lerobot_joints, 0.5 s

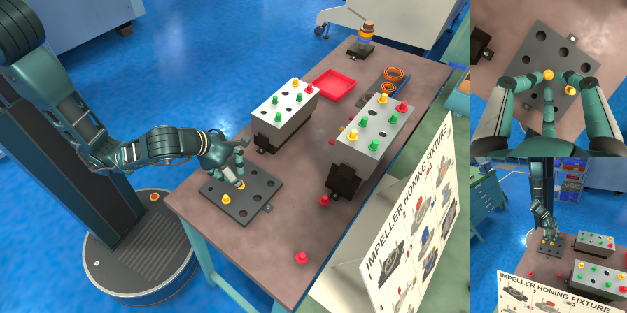R joints -8 4 124 45 -90 112, 460 149 62, 39 17 -90, -7 -97 -22, 23, tips 0 -20 152, 17 10 152, -17 10 152. Torso joints 622. Base. Camera 708 -211 693, -35 52 -78, 86 51 -5
{"j1.pos": -7.9, "j2.pos": 4.5, "j3.pos": 124.2, "j4.pos": 44.9, "j5.pos": -90.1, "j6.pos": 112.4, "grip.pos": 16, "thumb_x.pos": 0.0, "thumb_y.pos": -19.7, "thumb_z.pos": 152.3, "index_x.pos": 17.0, "index_y.pos": 9.8, "index_z.pos": 151.9, "middle_x.pos": -17.3, "middle_y.pos": 10.0, "middle_z.pos": 152.4, "t1.pos": 622.4, "forward.pos": 0.0, "left.pos": 0.0, "turn_left.pos": 0.0}

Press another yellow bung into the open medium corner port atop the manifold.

{"j1.pos": -9.1, "j2.pos": 4.1, "j3.pos": 120.7, "j4.pos": 43.5, "j5.pos": -86.5, "j6.pos": 110.5, "grip.pos": 15, "thumb_x.pos": 0.0, "thumb_y.pos": -19.5, "thumb_z.pos": 151.8, "index_x.pos": 17.1, "index_y.pos": 10.2, "index_z.pos": 152.0, "middle_x.pos": -16.7, "middle_y.pos": 9.9, "middle_z.pos": 151.9, "t1.pos": 622.4, "forward.pos": 0.0, "left.pos": 0.0, "turn_left.pos": 0.0}
